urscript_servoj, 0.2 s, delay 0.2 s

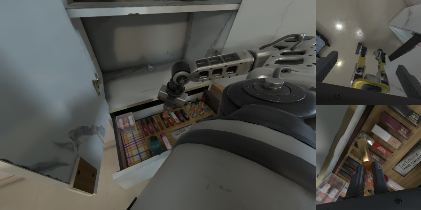R joints 78 101 -96 136 -107 67 -71, 288 -366 922, 19 2 -98, -93 -32 -18, 15. L joints 138 36 -101 89 -50 108 -119, 385 165 1270, 0 -2 -100, 9 -100 2, 110. Torso joints 438. Base. Head -50 45. Camera 92 -62 1314, 45 -54 -71, -77 -64 0
servoj([1.3649, 1.7677, -1.6681, 2.3761, -1.8676, 1.1736, -1.2361]) # right
rq_move(220) # right
servoj([2.4084, 0.6352, -1.7580, 1.5593, -0.8812, 1.8767, -2.0789]) # left
rq_move(0) # left
set_torso([0.438])
set_base([0.000, 0.000, 0.0000])
set_head([-0.8741, 0.7848])

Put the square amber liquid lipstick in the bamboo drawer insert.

servoj([1.2205, 1.5322, -1.7348, 2.3183, -2.1245, 1.1481, -1.6144]) # right
rq_move(224) # right
servoj([2.4088, 0.6356, -1.7579, 1.5601, -0.8809, 1.8765, -2.0784]) # left
set_head([-0.8720, 0.7846])
